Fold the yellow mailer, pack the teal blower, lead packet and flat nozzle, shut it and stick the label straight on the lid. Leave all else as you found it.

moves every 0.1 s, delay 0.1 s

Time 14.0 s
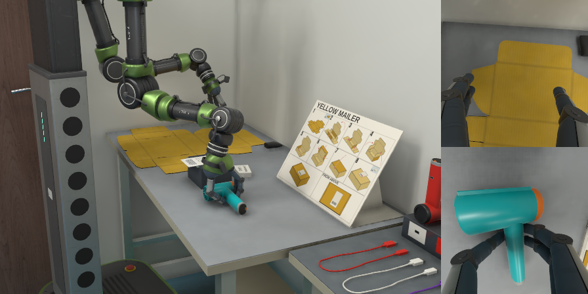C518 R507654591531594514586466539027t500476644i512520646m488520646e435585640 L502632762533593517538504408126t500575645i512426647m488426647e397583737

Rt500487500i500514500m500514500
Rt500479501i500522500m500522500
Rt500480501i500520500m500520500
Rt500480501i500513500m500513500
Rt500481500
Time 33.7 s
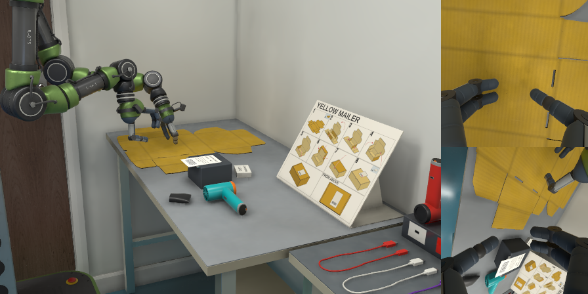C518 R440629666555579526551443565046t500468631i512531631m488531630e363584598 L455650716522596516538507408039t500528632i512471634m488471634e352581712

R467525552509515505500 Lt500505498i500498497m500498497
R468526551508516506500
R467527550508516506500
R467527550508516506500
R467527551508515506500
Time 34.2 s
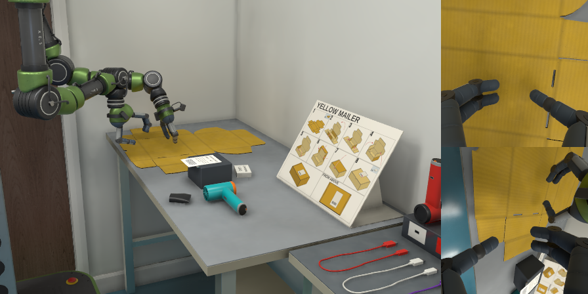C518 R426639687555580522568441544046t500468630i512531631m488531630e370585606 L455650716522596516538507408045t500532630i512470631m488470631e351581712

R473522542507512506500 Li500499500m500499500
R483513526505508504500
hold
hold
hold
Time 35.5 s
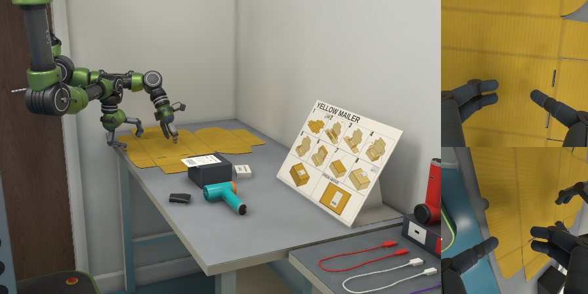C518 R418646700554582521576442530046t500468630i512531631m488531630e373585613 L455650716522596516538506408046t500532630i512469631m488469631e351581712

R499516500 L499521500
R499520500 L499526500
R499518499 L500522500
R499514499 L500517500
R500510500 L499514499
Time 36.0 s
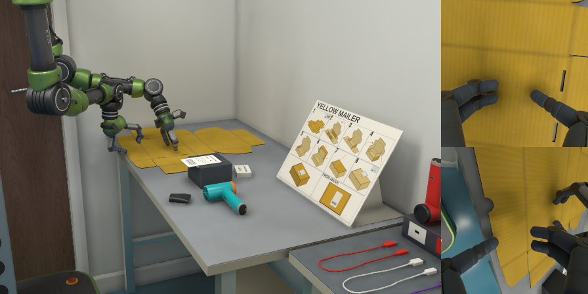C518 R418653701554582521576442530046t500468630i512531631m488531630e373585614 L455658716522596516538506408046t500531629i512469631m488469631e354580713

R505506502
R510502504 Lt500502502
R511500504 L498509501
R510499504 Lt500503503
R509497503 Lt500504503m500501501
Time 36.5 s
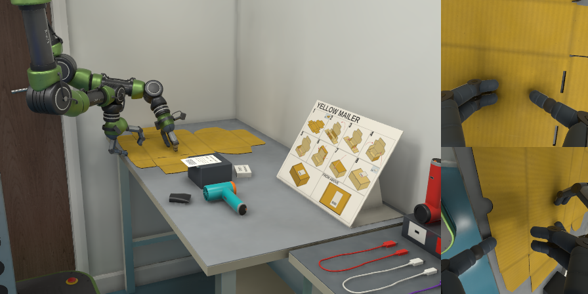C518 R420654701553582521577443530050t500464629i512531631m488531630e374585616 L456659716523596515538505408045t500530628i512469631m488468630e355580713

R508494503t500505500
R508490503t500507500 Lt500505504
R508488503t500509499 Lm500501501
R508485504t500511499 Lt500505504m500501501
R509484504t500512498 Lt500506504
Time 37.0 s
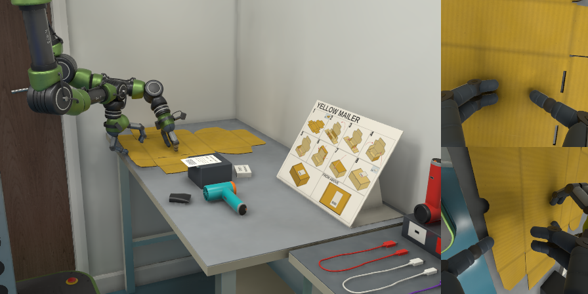C518 R421651701553582520577443530053t500461631i512531631m488531630e374585616 L456658716523596515538505408045t500531628i512469631m488469630e355580713

R511482505t500514497 Lt500506504
R513481506t500515497 Lt500506504
R517479507t500516496 Lt500506504
R518479507t500516496 L495510499
R511484507t500516496 Lt500507504
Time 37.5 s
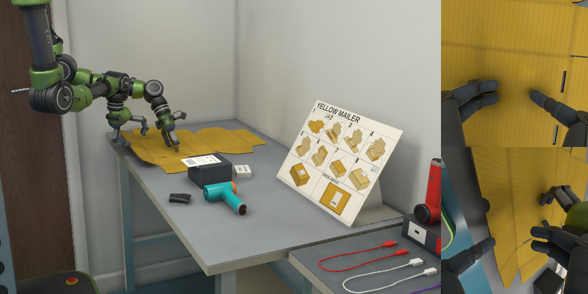C518 R424643703552583521577444530048t500466629i512531631m488531630e375585618 L456658716524596515539505408045t500531629i512469631m488470631e355580713

R500491505501500497500
R488496503t500502500 Lm500499501
R482496500501500497500t500493502 Lt500508504
R481503497502500496500t500491503 Lm500499500
R482513494502500495500t500493502 L495510499502500502500
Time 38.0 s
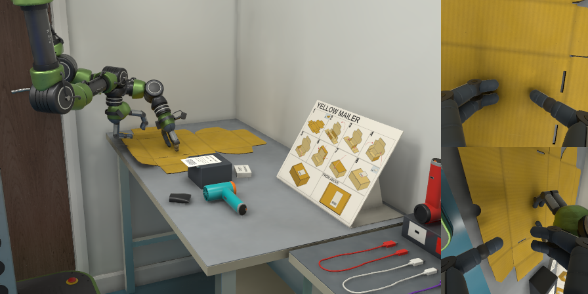C518 R421640704556580522575440529042t500472628i512531631m488531630e374585616 L456658716523596514538504408045t500531629i512469631m488470631e355580713

R485521494502500494500t500496501 Lm500498500
R488525495503500494500 Lt500509504
R494527497503500494500
R499526499503500494500
R502518500 Lt500509504
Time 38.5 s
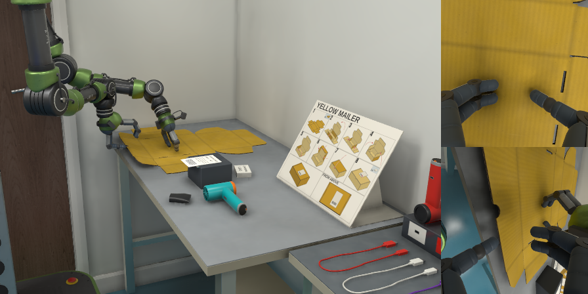C518 R417650703563574524569433527046t500468629i512531631m488531630e372585611 L456658717523596514539504408046t500532629i512469631m488468631e355580713

hold
R501502500 Lt500509504
Lt500510504
Lm500501500
R501500500t500504500i500495499m500496500
R507503504t500505500m500495500
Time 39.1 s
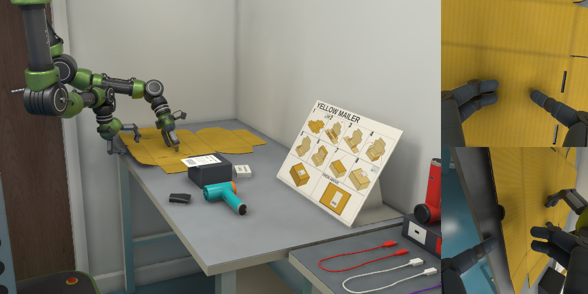C518 R417653703564573525568432526045t500469629i512530631m488531630e372585612 L456658717523596514539504408046t500532629i512469631m488468631e355580713

R514504507t500505500i500495499
R516499508t500505500i500495500m500495500
R514492506t500499500i500495500m500495500
R512487505t500499500i500495500m500495500
R511488504i500495500m500495500 L495508499
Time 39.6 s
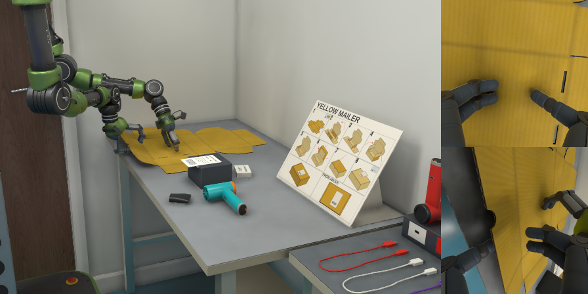C518 R423652706564573525568432527034t500471630i512523630m488523630e373585615 L456658717523596514539504408046t500532629i512469631m488469631e354580713

R510492503i500495501m500495501 L496499502t500510505
R507496502t500501499i500495500m500495500 L496490507
R504499501i500495500m500495500 L493489516
R501501500t500501500i500495500m500495500 L490491526t500504501
R498502499i500495500m500495500 L486496532t500500499
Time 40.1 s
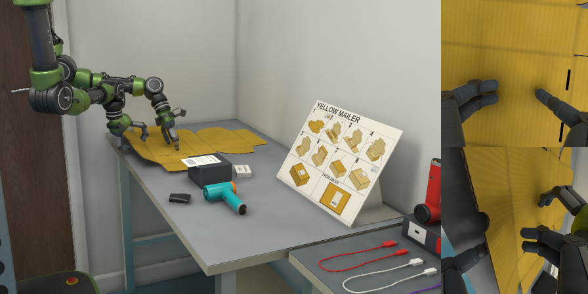C518 R426650707564573525568432526028t500470629i512515631m488516631e374585617 L454656721522596515538506408055t500541634i512469631m488469631e353581714

R496503499i500495500m500495500 L485498535t500494497
R496502498i500495500m500495500 L485499535t500492497
R496503498i500495500m500495500 L485499535t500493497
Ri500495500m500495500 L486499535
Ri500495500m500495500 L486500535
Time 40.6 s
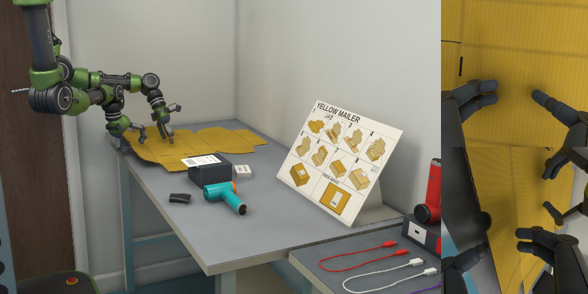C518 R425651706564573525568432526021t500471630i512508631m488509631e374585616 L448655737522596515538506408047t500533630i512469631m488469631e349581717

R498500499t500501500i500499500m500499500 L486500535
R497500499t500507497i500497498m500497498 L485500532
R492500496t500514493i500493495m500493495 L483499520
R486500492t500519489i500488492m500488492 L481499505
R479500488t500515491 L477499492
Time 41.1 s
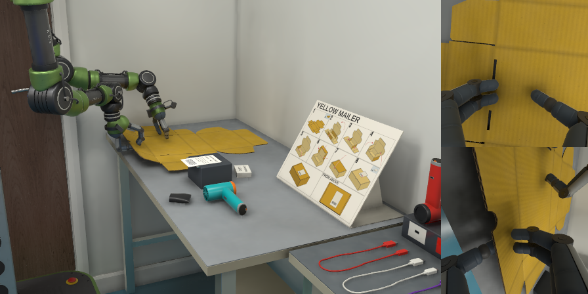C518 R423651706564573525568432526003t500481625i512502627m488502627e373585615 L442655748522596515538506408047t500533630i512469631m488469631e347582719

R474500485t500512494i500489495m500490495 L474499486
R471499484500501500500 L471500483
R471500484 L471500484
R473500486t500513494i500489493m500490494 L474500486
R478501488i500489493 L478500488
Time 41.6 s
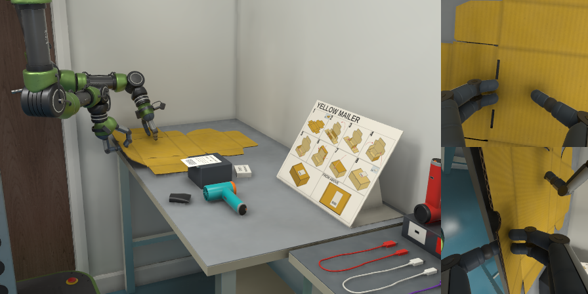C518 R411651699565572524568431526001t500482625i512500628m488500628e371585607 L431655742522596516538507408047t500533630i512469631m488469631e335585714

R485500492 L485500492
Rt500513493i500488492m500488493
hold
hold
hold
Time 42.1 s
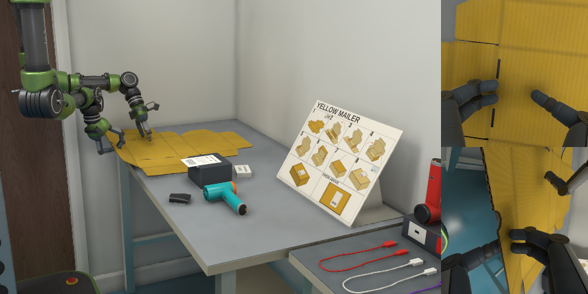C518 R408651697565572524568431526001t500482626i512500629m488500629e371585604 L427655740522596516538506408047t500533630i512469631m488469631e331585712

hold
R499500499
L500499498
hold
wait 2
Rt500510495i500490494m500491494 L503506500500501500500
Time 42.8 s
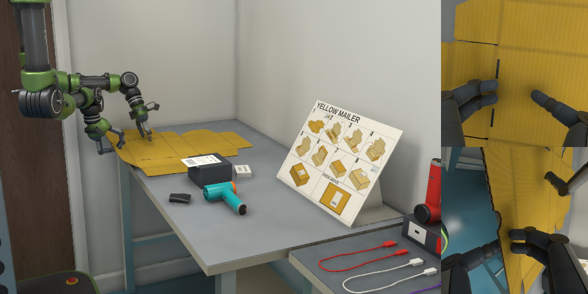C518 R408651697565572524568431526001t500482626i512500629m488500629e371585604 L427655740522596516538506408047t500533630i512469631m488469631e331585712

R499500499t500504498i500497498m500497498 L507513500
R498501497t500499500i500501500m500501500 L507516500
R497502496t500498500i500502500m500502500 L504515500
R497497497t500497500i500504500m500504500 L500512500
R499491499t500497499i500505500m500505500
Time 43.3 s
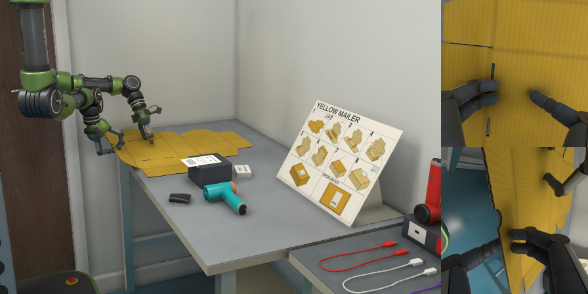C518 R407652696564573524568431526006t500479627i512502629m488502629e371585604 L429659740522596515537506407045t500531627i512469631m488468630e334585713

R508482503t500487503i500520501m500520501 Lm500500501
R517477507t500478513i500523501m500525501 Lt500503503
R526475511t500479514m500521501 Lt500503504
R531478513t500486510i500514500m500514500 Lt500504504
R535484514t500494505m500507500 Lt500504505
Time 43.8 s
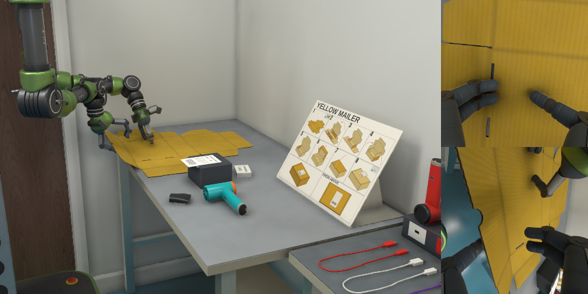C518 R413644699564573524568432526061t500449641i512526630m488528630e371585606 L429659740523596514537505407045t500530628i512469631m488468630e334585713

R537490515t500501503i500505500 Lt500505505
R537496515t500508502 Lm500500502
R535501515t500514501
R530505513t500518500 Lt500506504m500500501
R525508511t500520499
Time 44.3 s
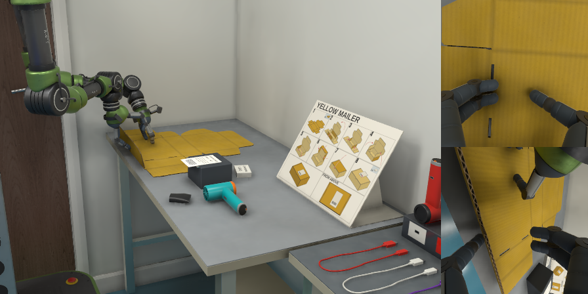C518 R426642704563574524569433526067t500447643i512531630m488531630e374585615 L430658740523596514538505407045t500531629i512469631m488469631e335585713

R520509508t500519499 Lt500506504
R516508507t500518498 Lt500506504
R511506505t500517498 Lt500506504
R509505504t500515498
L496511499t500506504m500499500
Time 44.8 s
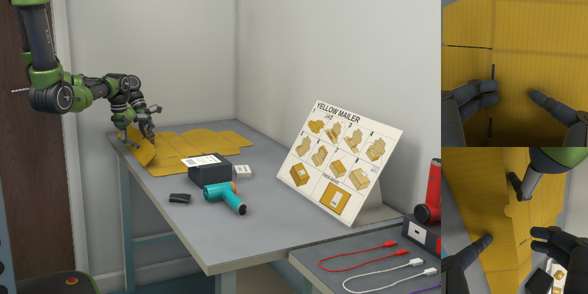C518 R430644705562575524570434527056t500458640i512531630m488531630e375585618 L430658740523596514538505408045t500532629i512469631m488469631e335585714

Rt500513499 Lt500507504
Rt500512500 Lm500498500
Lm500499500
Rt500509501
hold
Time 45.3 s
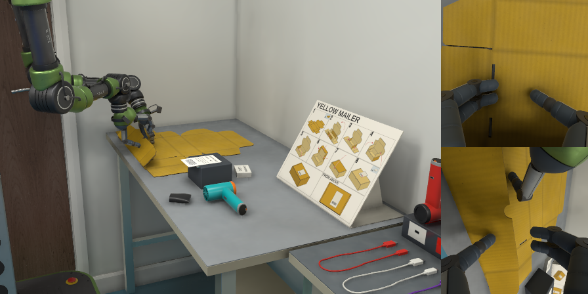C518 R430644705562575524570434527053t500461640i512531630m488531630e375585618 L430658740524596514538504408046t500532630i512469631m488468631e335585713

Rt500508501
Rt500508501
Rt500507501
Lt500508504
hold
Rt500506501 Lt500508504
Lt500508503
hold
Rt500505501
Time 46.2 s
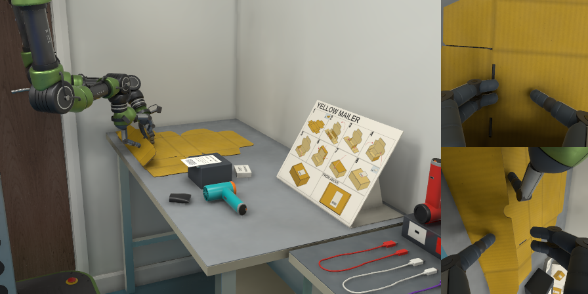C518 R430644705562575524570434527054t500460641i512531630m488531630e375585618 L430658740524596514538504408046t500532629i512469631m488469630e335585713

hold
hold
Rt500505501 Lm500501499
hold
Rt500504501
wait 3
Rt500503500
R507504502
R497497495501500498500
R485488485t500503501
R476487471501503502500
R474492458502507506500 Lt500508504
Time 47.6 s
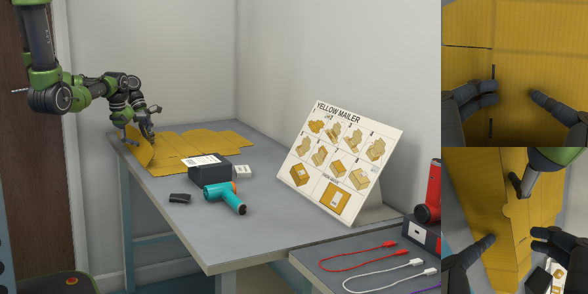C518 R426641702562575524570434526052t500461641i512531630m488531630e373585613 L430658740523596514538504407046t500532629i512469631m488469630e334585713

R483499448503511511500t500500501
R496502441505513515500t500498499
R507504438506515517500t500499496
R513506438507515518500t500502493
R517510440506516517500t500504491
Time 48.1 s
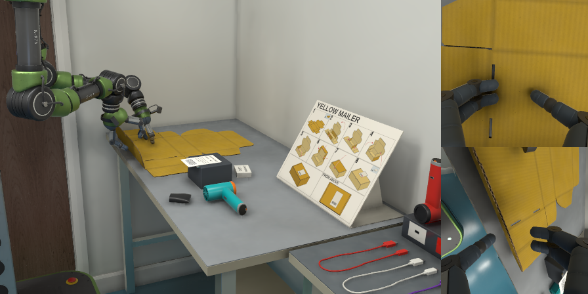C518 R424641677549585519586449507052t500462638i512531630m488531630e363584597 L430658740523596514538504407046t500532629i512469631m488469630e335585713

R520514443505517516500t500506491 Lt500509505
R523523456503515513500
R524532471501512511500
R529532491499508508500
R533526505498504506500
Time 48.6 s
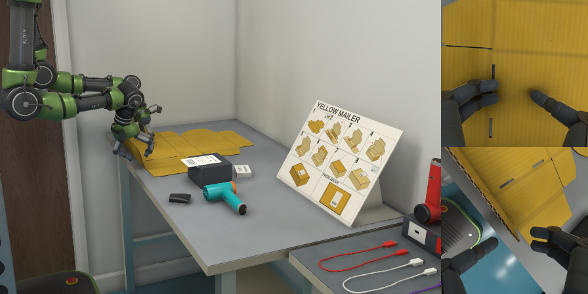C518 R433651660535593515594467487046t500468629i512531630m488531630e360584601 L430658740523596514538504407046t500532629i512469631m488469630e335585713

R537515516498502504500
R538508521499502503500
R536503525500505504500
R533502528500509506500
R524502529501519509500t500500501
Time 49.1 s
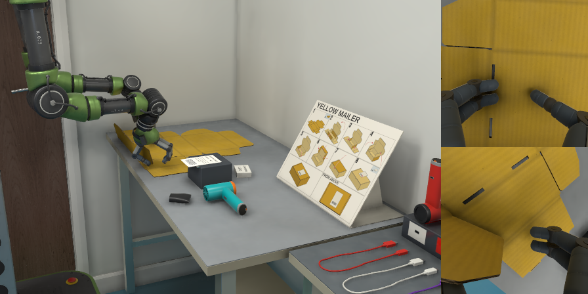C518 R448656668529595512595473482046t500467629i512531630m488531630e377585613 L430658740523596514538504407046t500532629i512469631m488469630e334585713

R515502527503529511500
R502501522503538510500
R493500518503542509500t500501500 Lt500510505
R482499515501544506500
R475499513499544505500
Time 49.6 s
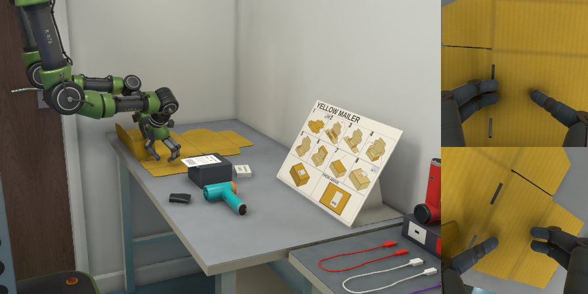C518 R450656678520598503576487436046t500468630i512531630m488531630e382584616 L430658740523596514537504407046t500532629i512469631m488469630e334585713

R468498512496541503500
R464498511495538502500
R464499510495530501500
R466499508496522500500t500499500
R469500507497515499500
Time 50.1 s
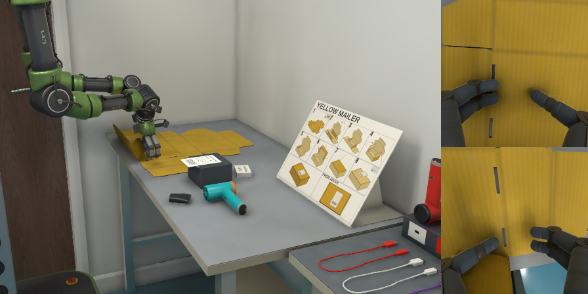C518 R435656682514598487535483408046t500468630i512531630m488531630e374585612 L430658740523596514538504407046t500532630i512469631m488469630e334585713

R471500506498512499500
R478500504 Lt500510504
R488500502499504500500
hold
hold
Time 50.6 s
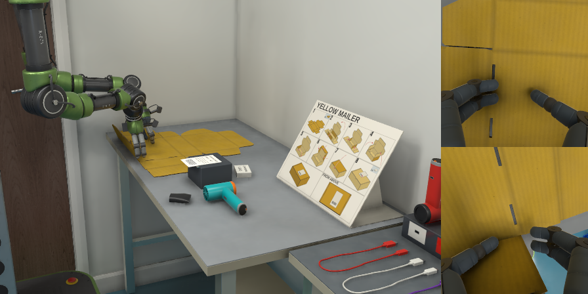C518 R427656683514598483524480405046t500468630i512531630m488531630e371585609 L430658740523596514538504407046t500532630i512469631m488469630e334585713

Rt500500499
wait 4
R501501500
Rt500500501
hold
R500500500
hold
R505500498
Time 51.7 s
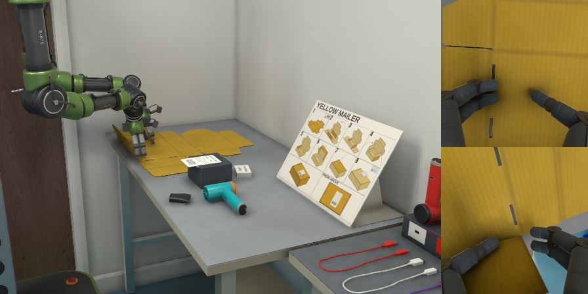C518 R428656684514598483524480405046t500468630i512531630m488531630e372585609 L430658740523596514538504407046t500532630i512469631m488469630e334585713

R519499493499500502500t500499500
R533496485499500503500
R542490477499500503500
R544485471
R544481466t500501500
